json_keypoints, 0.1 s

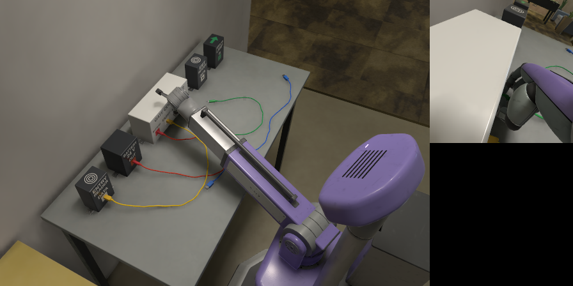R 726 -273 33, 33 8 -94, -2 -100 -9, 0, tips 15 38 104, 19 56 103, 7 32 69, -8 29 64, -17 31 56. Base. Camera 39 642 1156, 32 -57 -76, -87 -49 0
{"arm": {"points": [686.4, -282.0, 145.7, 726.1, -262.9, 33.7, 725.6, -282.8, 31.9], "thumb": [14.9, 37.6, 104.2], "index": [19.3, 56.2, 102.8], "middle": [7.1, 32.1, 69.5], "ring": [-7.7, 28.7, 63.8], "little": [-16.9, 31.1, 56.3]}, "base": [0.0, 0.0, 0.000]}

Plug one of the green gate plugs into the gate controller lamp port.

{"arm": {"points": [682.5, -282.3, 145.8, 721.7, -262.9, 33.6, 721.3, -283.0, 31.8], "thumb": [20.7, 58.5, 88.2], "index": [24.3, 37.1, 87.8], "middle": [7.1, 32.1, 69.3], "ring": [-8.0, 28.9, 62.7], "little": [-16.6, 31.2, 57.3]}, "base": [0.3, 0.0, 0.000]}
